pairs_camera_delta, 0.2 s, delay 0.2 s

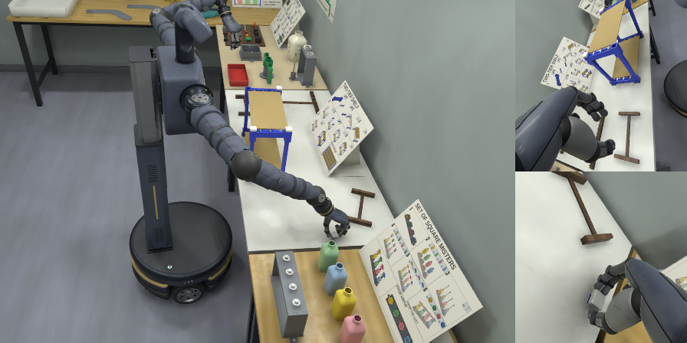R 293 236 1639, -2 87 49, 96 -12 26, 29, tips 15 24 124, 24 69 125, 6 68 125, -10 40 66, -21 39 60. L -138 -633 2148, -6 77 64, -65 -52 56, 37, tips 15 -21 125, 24 -72 125, 6 -73 125, -10 -40 66, -22 -39 60. Base. Camera 1222, 8 -77 -63

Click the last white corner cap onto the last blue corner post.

R: position x=+0 y=+0 z=+0 grip=-9 thumb thumb_x=+0 thumb_y=+2 thumb_z=+0 index index_x=+0 index_y=-7 index_z=+0 middle middle_x=+0 middle_y=-5 middle_z=+0 ring ring_x=+0 ring_y=+0 ring_z=+0 little little_x=+0 little_y=+0 little_z=+0 | L: thumb thumb_x=+0 thumb_y=+0 thumb_z=+0 index index_x=+0 index_y=-1 index_z=+0 ring ring_x=+0 ring_y=+0 ring_z=+0 little little_x=+0 little_y=+0 little_z=+0 | base forward=+0 left=+0 turn_left=+0.0
